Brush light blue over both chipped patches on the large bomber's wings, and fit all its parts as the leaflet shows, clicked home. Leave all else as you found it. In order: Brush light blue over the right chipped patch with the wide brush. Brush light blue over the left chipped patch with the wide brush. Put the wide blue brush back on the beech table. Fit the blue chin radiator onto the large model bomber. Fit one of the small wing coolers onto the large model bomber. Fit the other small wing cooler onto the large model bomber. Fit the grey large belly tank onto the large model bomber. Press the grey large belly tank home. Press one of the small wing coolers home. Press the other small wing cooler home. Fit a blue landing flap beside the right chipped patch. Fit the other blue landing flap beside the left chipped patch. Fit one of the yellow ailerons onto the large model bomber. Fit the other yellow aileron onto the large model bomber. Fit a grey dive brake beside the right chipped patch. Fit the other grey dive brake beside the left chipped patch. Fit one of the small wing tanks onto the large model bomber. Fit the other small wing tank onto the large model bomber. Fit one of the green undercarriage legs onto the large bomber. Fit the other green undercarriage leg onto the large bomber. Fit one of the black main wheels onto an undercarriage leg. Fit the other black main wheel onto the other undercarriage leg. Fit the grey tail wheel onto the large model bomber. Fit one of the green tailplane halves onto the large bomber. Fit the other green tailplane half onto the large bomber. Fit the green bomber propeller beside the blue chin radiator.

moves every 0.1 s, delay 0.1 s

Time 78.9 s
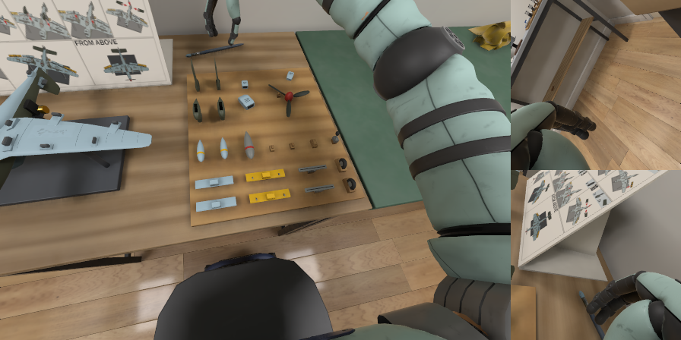C565 R485562365487598484413497550037t513516604i520566605m505565605e558537309 L364596201505598479600496502081t513510603i518411604m503410605e404532139

R509491481502482498500i500499500m500501500
R508491481502483498500
R508491481502483498500
R508491481502482499500
R509491481503482499500
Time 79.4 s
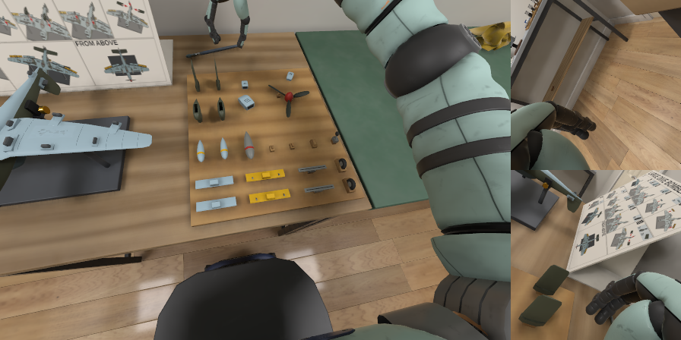C565 R489558355496599486402498518039t513514604i520565605m505565605e562536309 L364596201505598479600496502081t513510603i518411604m503410605e404532139

R509491481503482499500
R508492481503483499500
R508492481503483499500
R508492482502482500500
R508492483502482500500
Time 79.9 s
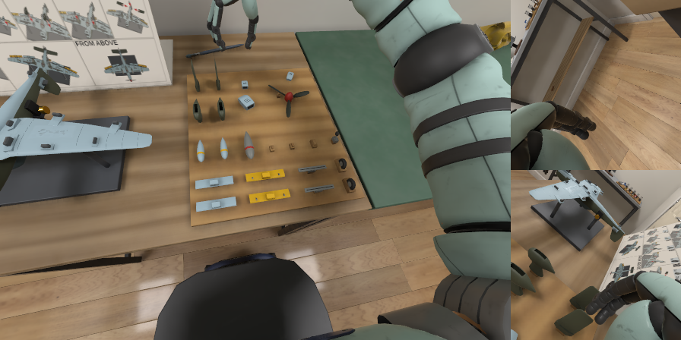C565 R493554346501600492401499484039t513514604i520565605m505565605e565535308 L364596201505598479600496502081t513510603i518411604m503410605e404533140

R508493483503483500500
R507495484503483500500
R506496486503482500500
R506496487503482501500
R506500487502484501500
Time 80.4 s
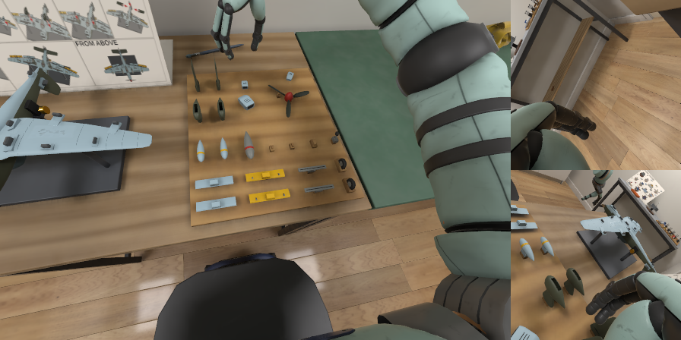C565 R497551338502600499412501452039t513514604i520565605m505565605e566535308 L364596201505598479600496502081t513510603i518411604m503410605e404533140

R508513485501490500500
R508525484500495500500
R506532490
R503533496
R501528499
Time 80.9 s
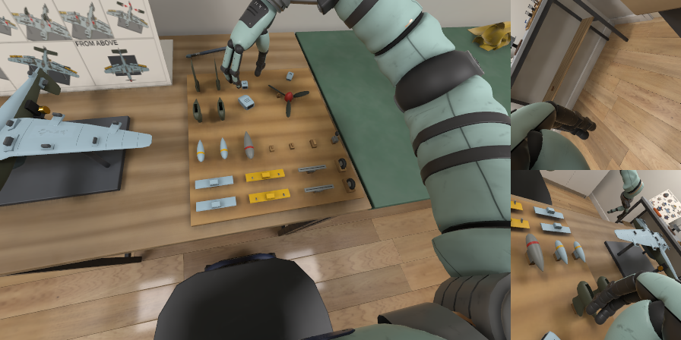C565 R500563332501600501420501441039t513514604i520565605m505565605e571542308 L364596201505598479600496502081t513510603i518411604m503410605e404532140

R500519499
R500509499
hold
hold
R501499499
R502504500501500500500
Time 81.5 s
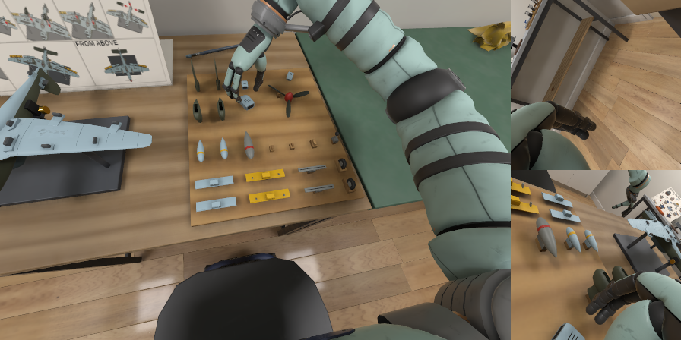C565 R500571332501600500420501441039t513514604i520565605m505565605e572548307 L364596201505598479600496502081t513510603i518411604m503410605e404533140

R502509500
R501510500
R501509500
R501508500
R501506499
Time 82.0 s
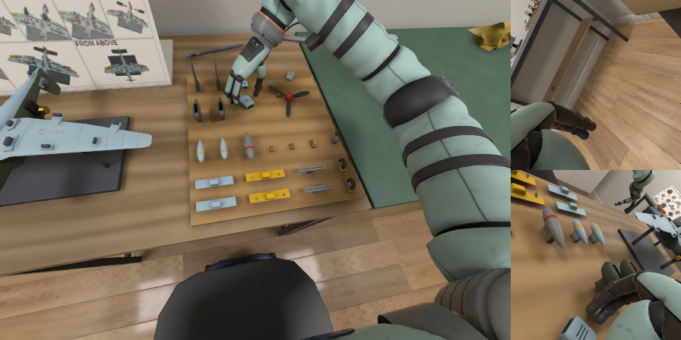C565 R500575332501600501420501441039t513514604i520565605m505565605e572551307 L364596201505598479600496502081t513510603i518411604m503410605e404533140

R501503499
hold
hold
Rt500503500i500497500m500497500
Rt500505500i500495500m500495500
hold
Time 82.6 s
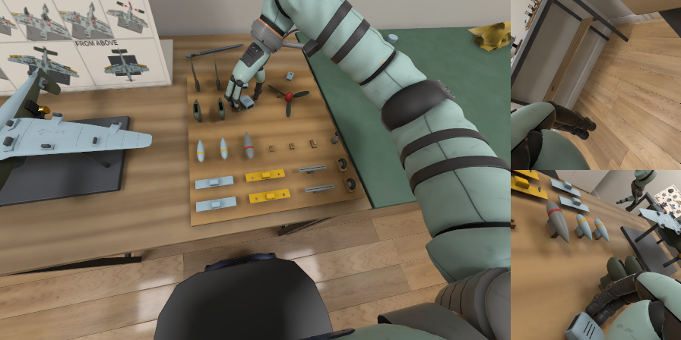C565 R500577332501600501420501441037t513515604i520564605m505564605e572553306 L364596201505598479600496502081t513510603i518411604m503410605e404533140

Rt500504500i500495500m500495500
Rt500504500i500495500m500495500
Ri500495500m500495500
Rt500503500i500495500m500495500
Rt500501500i500495500m500495500
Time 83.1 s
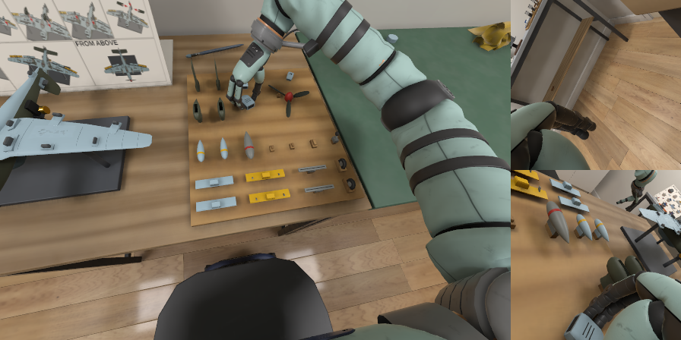C565 R500577332501600501420501441024t513520604i520557605m505557605e572553306 L364596201505598479600496502081t513510603i518411604m503410605e404533140

R501498499i500499500m500499500
R501497499t500506499i500498499m500499499
R501495499t501511497i499497498m500497498
R501491499t501514497i499495498m500495498
R501489499t501512497
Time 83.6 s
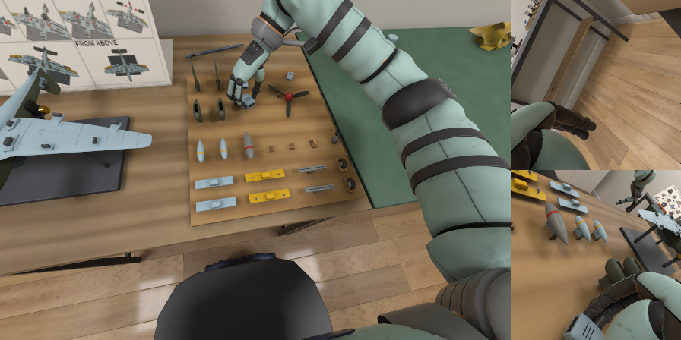C565 R500576332501600501420501441022t513521604i520555605m505555605e572552306 L364596201505598479600496502081t513510603i518411604m503410605e404532140

R501486499i499493499m500494498
R501485499
R501490499
hold
hold
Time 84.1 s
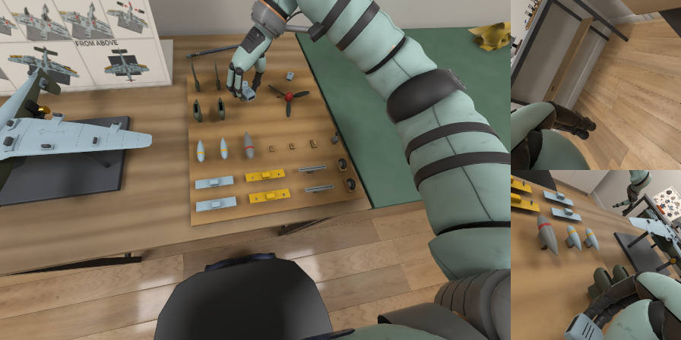C565 R500571332501600501420502441021t513522604i520555606m506555605e572549307 L364596201505598479600496502081t513510603i518411604m503410605e404533140

hold
R501492492500503500500
R501485484500506500500
R501478477500509501500
R501473471500511501500
R501469467499512501500
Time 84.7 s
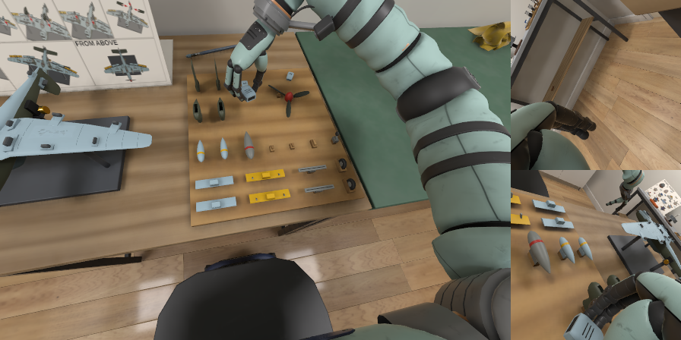C565 R500565326501600501415501448021t513521604i520555606m506555605e576546306 L364596201505598479600496502081t513510603i518411604m503410605e404532139

R500467465499514501500
R500466463499514500500
R500466464499514500500
R500469467499513501500
R500472471499511501500
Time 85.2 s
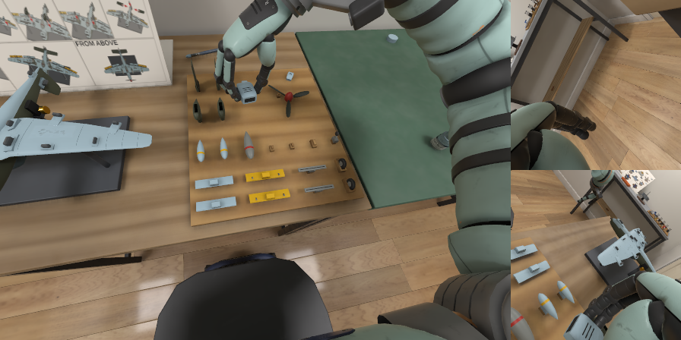C565 R499548308501600501404501471021t513521604i520555606m506555605e585535304 L364596201505598479600496502081t513510603i518411604m503410605e404533140

R500478477499508501500
R501485484499505501500
R501492492499503500500
R501496497500501500500
hold
